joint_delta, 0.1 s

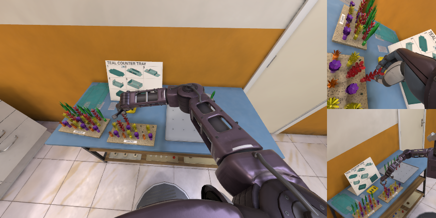R joints 80 6 -101 76 54 -49 52, 551 133 135, 0 0 -100, 82 57 0, 11, tips 12 28 104, 20 51 105, 5 51 105, -8 36 47, -18 35 43. Torso joints 730. Base. Head -12 50. Camera 127 -17 646, 63 -13 -77, -20 -98 0

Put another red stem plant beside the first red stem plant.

R491498498492493507499489t502510497i499494498m499496498r500500500l500500500
